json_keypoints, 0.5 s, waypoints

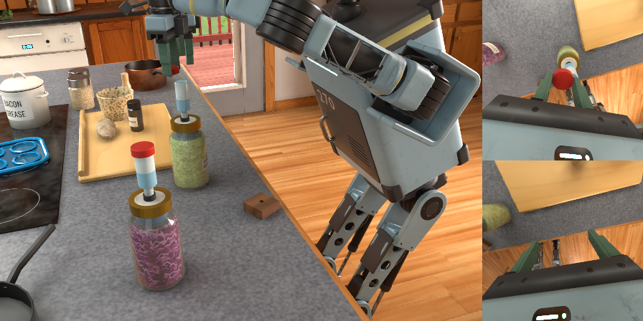R 448 -277 263, 0 -1 -100, 1 -100 1, 94. L 532 8 312, 0 0 -100, -52 -85 0, 38. Base. Camera 668 1030 592, -24 -86 -46, -96 29 -3
{"right": {"points": [447.3, -276.6, 382.7, 447.4, -220.6, 262.3, 448.1, -334.4, 263.1]}, "left": {"points": [532.6, 7.9, 431.9, 517.4, -16.9, 312.0, 547.6, 32.3, 311.8]}, "base": [0.0, 0.0, 0.000]}

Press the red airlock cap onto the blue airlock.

{"right": {"points": [447.3, -276.4, 383.1, 447.5, -220.2, 262.7, 448.2, -334.0, 263.4]}, "left": {"points": [533.1, -18.4, 429.7, 520.6, -39.5, 309.8, 545.9, 1.5, 309.6]}, "base": [0.1, 0.0, 0.000]}
